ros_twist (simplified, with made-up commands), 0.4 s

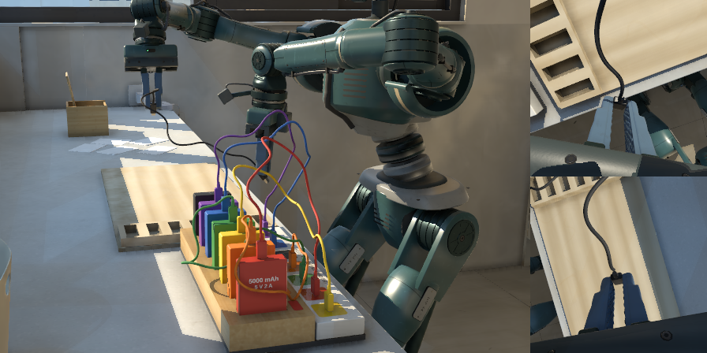R 530 -100 212, 9 34 -94, 97 -26 0, 12. L 387 137 109, 5 -6 -100, -71 -71 0, 15. Base. Camera 977 1333 431, -43 -87 -25, -90 44 1

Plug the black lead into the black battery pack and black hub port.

right_twist: {linear: {x: 0.000, y: 0.000, z: 0.000}, angular: {x: 0.00, y: 0.00, z: 0.00}}
right_gripper: {position: 0.000}
left_twist: {linear: {x: 0.000, y: 0.000, z: 0.000}, angular: {x: 0.00, y: 0.00, z: 0.00}}
left_gripper: {position: 0.000}
cmd_vel: {linear: {x: 0.039, y: 0.119}, angular: {z: 0.506}}
